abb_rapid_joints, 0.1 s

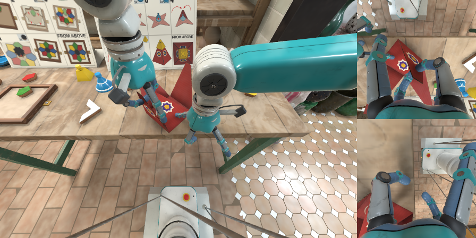R joints 48 21 -80 94 52 -83 -52, 323 -66 826, -3 -4 -100, -71 70 -1, 36, tips 0 -25 111, 96 0 109, 0 25 111, -98 0 106. L joints 70 33 -86 106 -110 77 -135, 363 89 931, 1 1 -100, -72 70 0, 0, tips 0 6 110, 76 0 122, 0 -5 110, -85 0 118. Torso joints 578. Base. Head 0 55. Camera 148 0 1161, 57 0 -82, 0 -100 0
T_ROB_R: MoveAbsJ [48.4,21.3,-79.6,94.1,52.0,-83.1,-52.4], vmax, fine, tool0;
T_ROB_R: g_MoveTo 36.1;
T_ROB_R: Set_thumb [0.0,-24.8,111.4];
T_ROB_R: Set_index [96.3,0.0,108.5];
T_ROB_R: Set_middle [0.0,24.6,111.2];
T_ROB_R: Set_ring [-98.5,0.0,106.2];
T_ROB_L: MoveAbsJ [69.6,32.8,-86.4,106.0,-109.9,77.0,-134.8], vmax, fine, tool0;
T_ROB_L: g_MoveTo 0.0;
T_ROB_L: Set_thumb [0.0,6.3,110.2];
T_ROB_L: Set_index [75.9,0.0,121.9];
T_ROB_L: Set_middle [0.0,-4.7,110.5];
T_ROB_L: Set_ring [-84.6,0.0,117.8];
Set_torso [577.5];
Set_base [0.0,0.0,0.0];
Set_head [-0.1,54.9];

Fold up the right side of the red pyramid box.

T_ROB_R: MoveAbsJ [48.7,22.4,-79.3,96.5,53.3,-85.1,-51.6], vmax, fine, tool0;
T_ROB_R: g_MoveTo 36.3;
T_ROB_R: Set_thumb [0.0,-25.5,111.5];
T_ROB_R: Set_index [96.4,0.0,108.8];
T_ROB_R: Set_middle [0.0,25.2,111.5];
T_ROB_R: Set_ring [-96.5,0.0,106.6];
T_ROB_L: MoveAbsJ [69.4,32.6,-86.6,105.6,-109.9,76.9,-135.0], vmax, fine, tool0;
T_ROB_L: Set_thumb [0.0,-2.6,103.3];
T_ROB_L: Set_index [75.9,0.0,122.0];
T_ROB_L: Set_middle [0.0,5.4,104.4];
T_ROB_L: Set_ring [-85.0,0.0,117.2];
Set_base [-0.2,0.0,0.0];
Set_head [-0.2,54.9];
